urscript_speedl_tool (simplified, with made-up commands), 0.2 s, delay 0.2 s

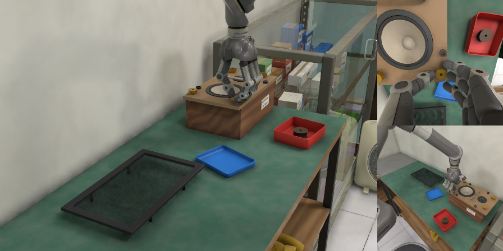R 149 528 1422, 4 100 -2, 82 -4 -57, 27, tips 0 -24 176, 30 16 176, 0 26 179, -30 18 177. Base. Camera 683, 0 41 91, 100 1 0

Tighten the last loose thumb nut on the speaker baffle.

speedl(in_tool([-0.001, 0.005, 0.000, 0.02, 0.07, -2.08]), a=5)
rq_move(199)
set_thumb([0.000, 0.000, 0.000])
set_index([0.000, 0.012, 0.001])
set_middle([0.000, -0.011, -0.001])
set_ring([0.000, 0.006, 0.001])
set_base([0.000, 0.000, 0.00])
